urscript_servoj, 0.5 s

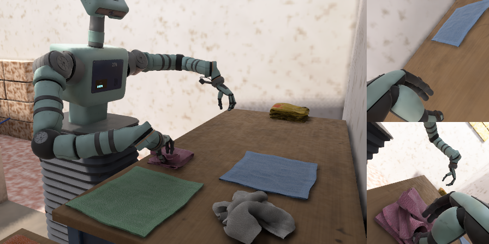R joints 33 39 -23 95 124 -82 -42, 454 -107 835, -1 42 -91, -3 90 43, 30, tips 13 18 105, 18 60 105, 3 61 105. L joints 39 87 -32 113 85 -64 51, 507 356 932, 0 0 -100, -99 15 0, 30, tips 12 -18 105, 17 -61 106, 3 -61 105. Torso joints 220. Base. Camera 962 -966 1214, -44 86 -25, 89 46 1
servoj([0.5790, 0.6748, -0.4101, 1.6514, 2.1602, -1.4368, -0.7402]) # right
rq_move(161) # right
set_thumb([0.013, 0.018, 0.105]) # right
set_index([0.018, 0.060, 0.105]) # right
set_middle([0.003, 0.061, 0.105]) # right
servoj([0.6740, 1.5152, -0.5580, 1.9745, 1.4869, -1.1126, 0.8975]) # left
rq_move(161) # left
set_thumb([0.012, -0.018, 0.105]) # left
set_index([0.017, -0.061, 0.106]) # left
set_middle([0.003, -0.061, 0.105]) # left
set_torso([0.220])
set_base([0.000, 0.000, 0.0000])

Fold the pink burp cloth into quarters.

servoj([0.6241, 0.7515, -0.4577, 1.6955, 2.1024, -1.4652, -0.6332]) # right
rq_move(160) # right
rq_move(160) # left
set_base([0.000, 0.000, -0.0001])
